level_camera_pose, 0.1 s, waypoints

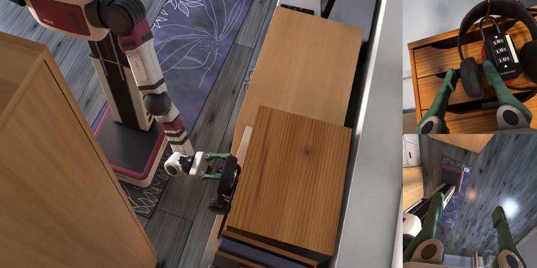R -745 942 805, 0 100 0, -95 0 32, 100. L 94 1199 460, 79 -56 -25, -30 0 -95, 54. Camera 1374, 1 90 43, 100 -1 0
R314735451500600500405500532100 L524800365579444475470500405054

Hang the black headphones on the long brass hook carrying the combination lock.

L523800365580445475470500405056
